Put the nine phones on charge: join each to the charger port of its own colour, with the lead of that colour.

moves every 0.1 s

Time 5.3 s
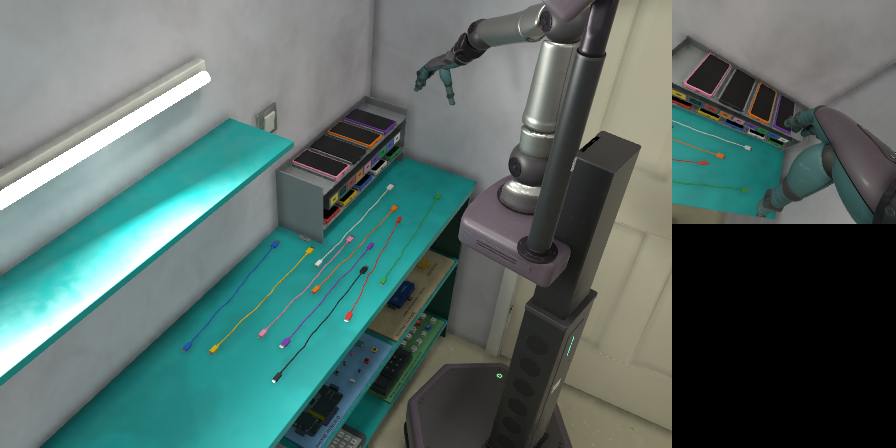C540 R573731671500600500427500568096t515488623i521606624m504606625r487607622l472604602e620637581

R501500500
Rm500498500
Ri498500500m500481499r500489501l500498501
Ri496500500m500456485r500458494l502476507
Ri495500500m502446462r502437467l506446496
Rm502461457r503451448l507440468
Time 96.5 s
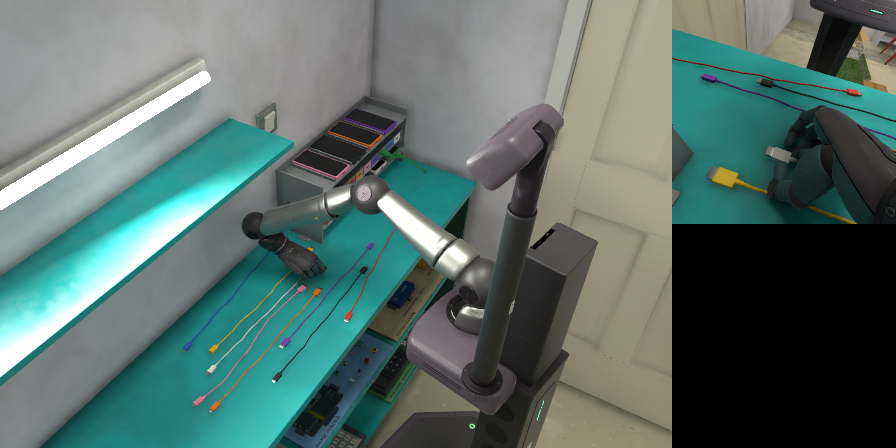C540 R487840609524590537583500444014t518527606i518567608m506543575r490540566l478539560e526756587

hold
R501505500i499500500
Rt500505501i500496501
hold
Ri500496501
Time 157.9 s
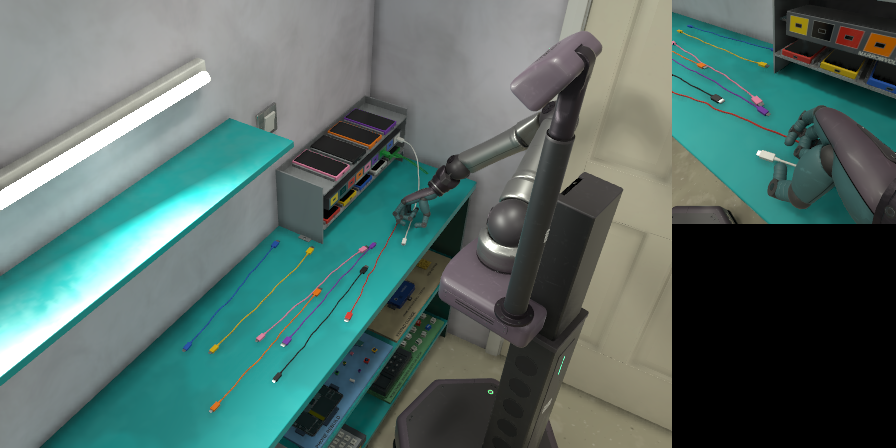C540 R561830643486584447404501527014t518527607i517567608m506543574r490541566l479539560e650728633

R492512488t500504499i501496499m500500499l500500499
R490519483501502500500t500501500i500499500m499500500
R490521484t500505498i501495498m500500499r500500499
R493521487t500499500i500500501m500500501r500500501
R495519492l500500501
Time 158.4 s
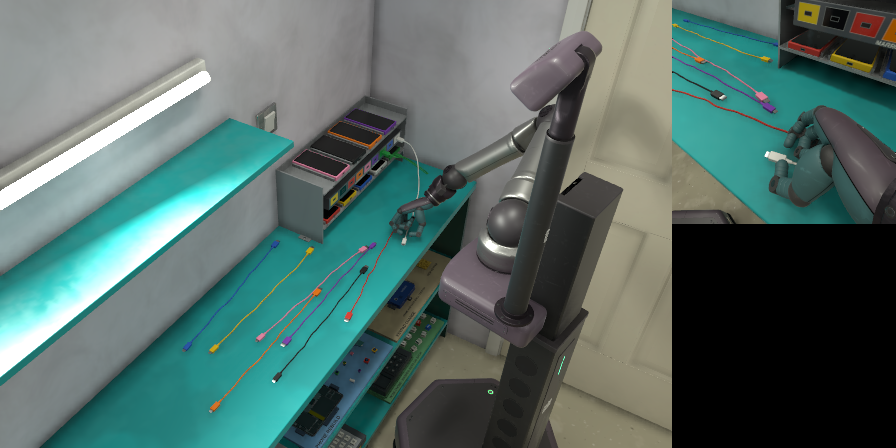C540 R557837638485584448404500529008t518531605i518564607m506543574r490541565l479539559e649732636

R498516496
R499513499
R500508499
hold
Rt500505500i500495500
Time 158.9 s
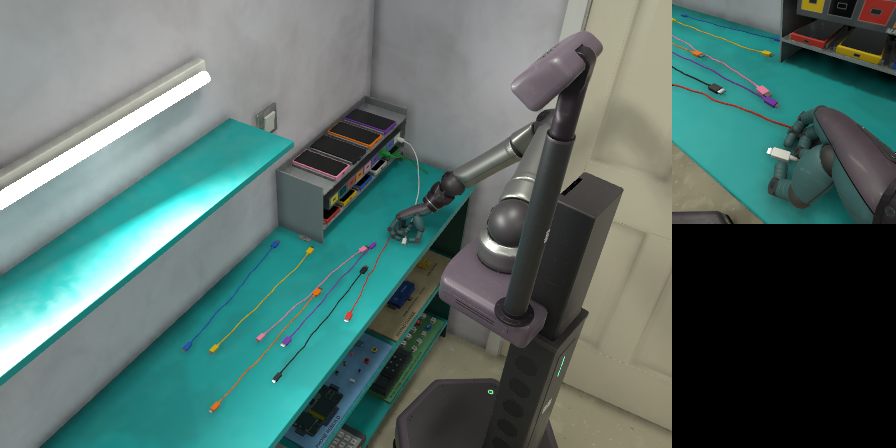C540 R557841638484584449404500529011t518528606i518565608m506543575r490540566l478539560e649736637

hold
R501504499499500500500
Ri500496501
Rt499502501i500496501
Rt499498501i500496501
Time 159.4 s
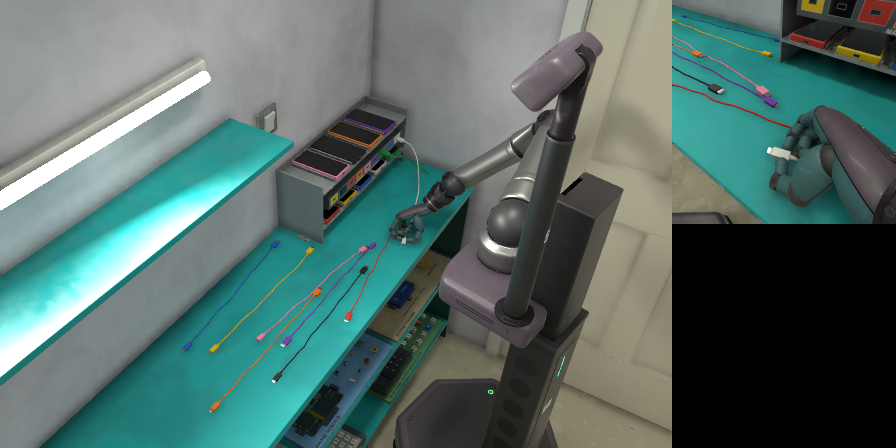C540 R557841638484584449404499529003t519533606i518559608m506543575r490540566l478539560e649737637

Rt499500499i500499499m500500499
R501504498t500506497i501494497m500500497r500500498l501500498
Rt500512494i502490494r500500497l501500497
Rt501513494i503488493m500500497
R501501498t501513494m500500497r500500497l501500497
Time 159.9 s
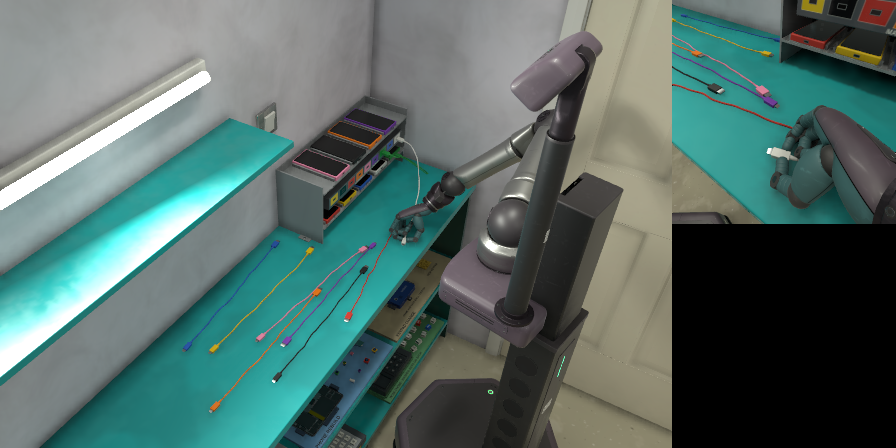C540 R557841638484584449404499529002t519534605i518558607m506543572r490540564l479539557e649737637

R501497498m500500497r500500497
R501488500499501499500m500500497r500500497l501500497
R501475504499502500500m500500497r500500497
R501468510500507500500t500509495i502491495m500500497r500500497l500500498
R501471515500514500500t499505497i501494497m500500497l500500498
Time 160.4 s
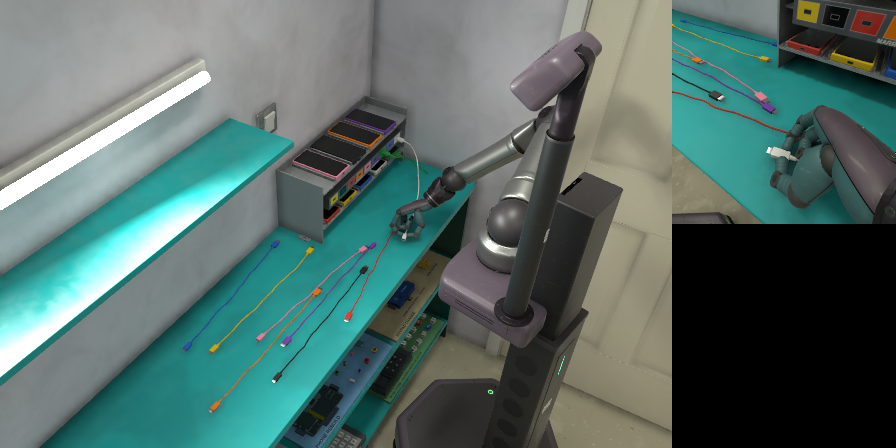C540 R557836639483584448405500531001t519534606i519558607m506543567r490540560l479539554e650732635

R501479520500520500500m500500497r500501497l500501498
R501484523500523500500t500505498m500501498
R501488526500524500500m500501498l500501499
R501489527500525500500m500501499r499501499l500501499
R501491528500525500500
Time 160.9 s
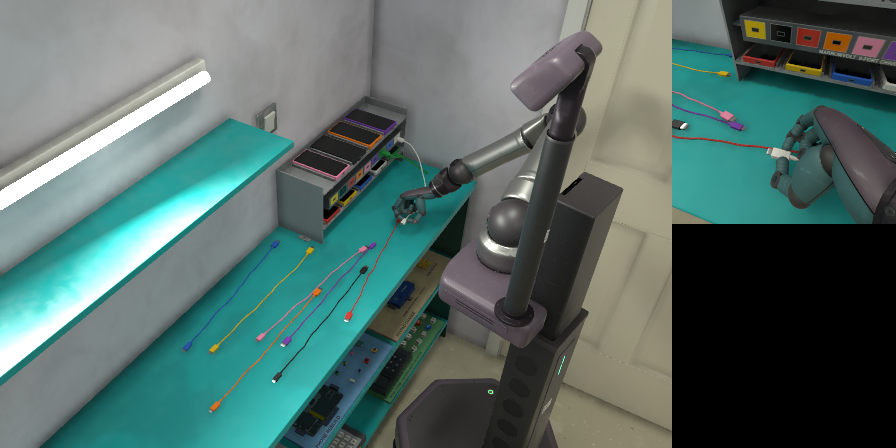C540 R557829649469584456418500558002t518534606i518558608m506545563r490541557l479540551e654726630

R501491528500525500500
R501492528500525500500r500502499l500501500
R501492528500525500500
R501492529501525500500
R501493529501525500500
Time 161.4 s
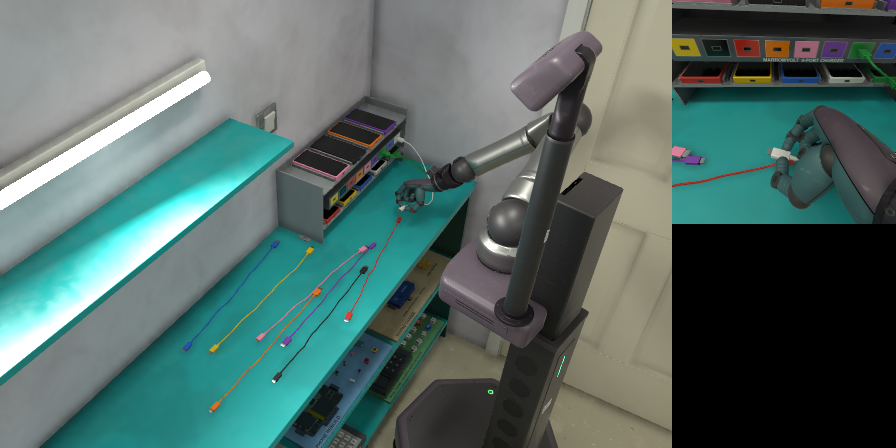C540 R557826661456584469443501582002t518534606i518558608m506545563r490543556l478542551e657725628

R501493528501525500500
R501494528500525500500
R500495528500525500500
R500496528500525500500
R500496528501525500500
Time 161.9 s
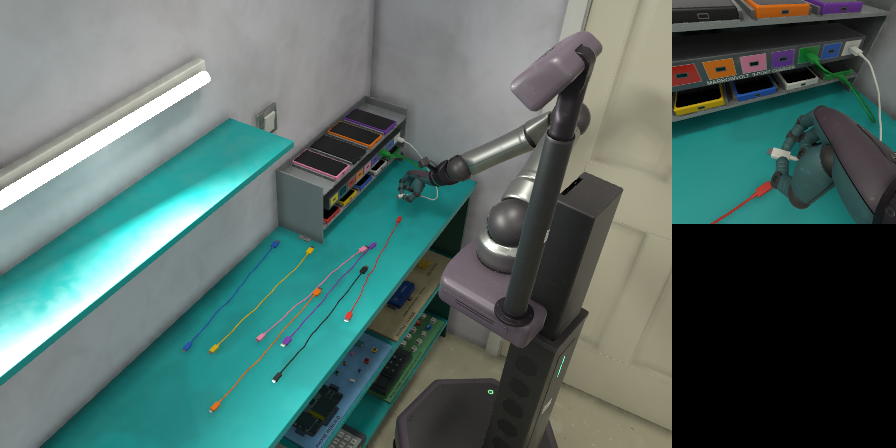C540 R557824673448584485474500597002t518534606i518558608m506545563r490543556l478542551e655724629

R500497528501525500500e491507509
R500497528501525500500
R500498528500525500500
R499498528500525500500
R499499528500525500500
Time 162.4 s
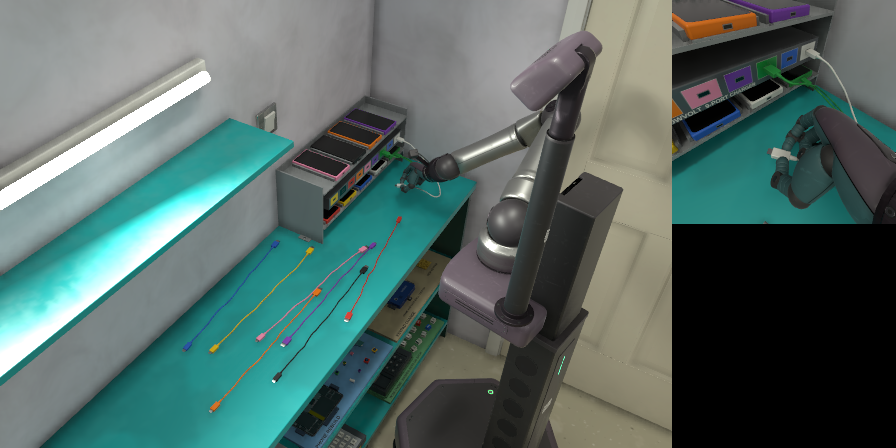C540 R557823686446584504508500600002t518534606i518558608m506545563r490543556l478542551e650726633

R499500529500525500500e479508514
R499500529500525500500e476511515
R498500529500525500500
R496501527501525500500
R491503525501522500500
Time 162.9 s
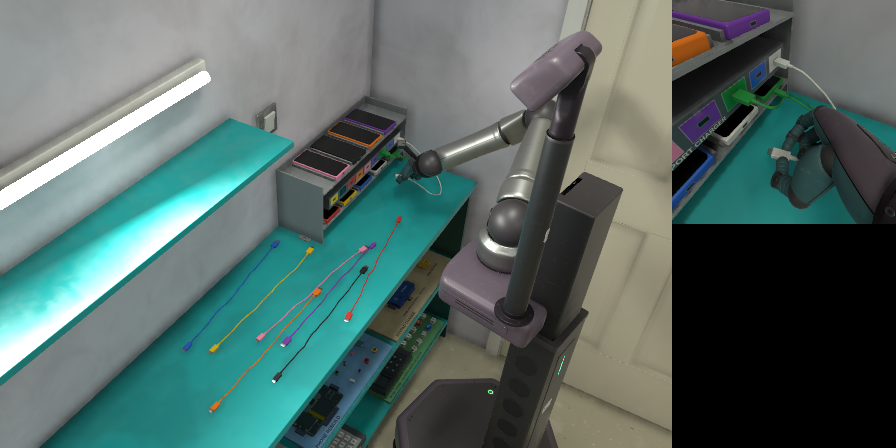C540 R556823699450584522542501591002t518534606i518558608m506545563r490543556l478542551e641730639

R485506524501515499500
R484506520
R488505512
R495502505500501500500
hold
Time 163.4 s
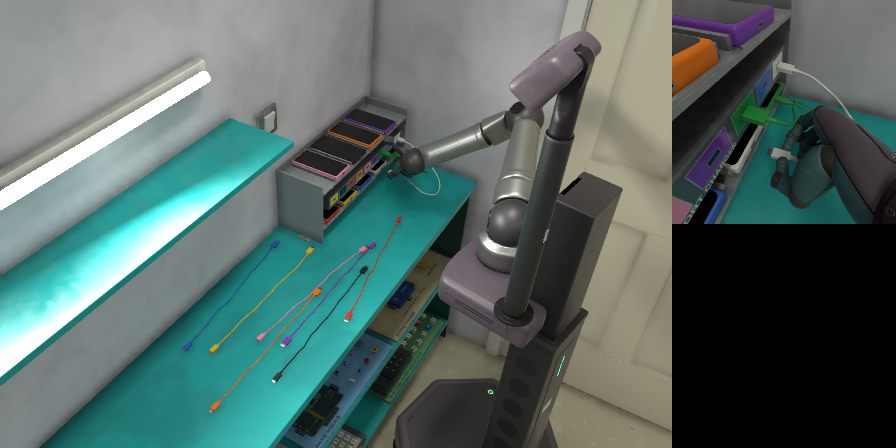C540 R552825706454584529553500585002t518534606i518558608m506545563r490543556l478542551e631734643

hold
hold
R493499504502502499500e491507504
R487499507503504498500
R485499508
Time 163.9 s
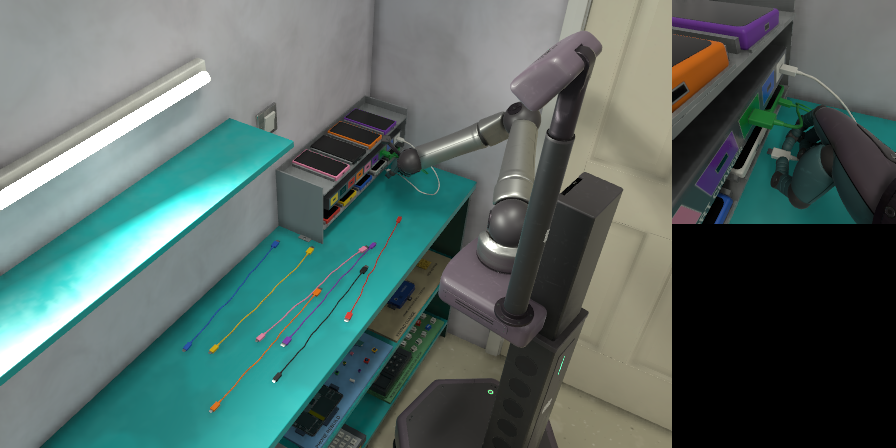C540 R550825708456584532555498583002t518534606i518558608m506545563r490543556l478542551e630735644

R488499506502502499500
R493498504
R495499503
R495499502501501500500
R494499501
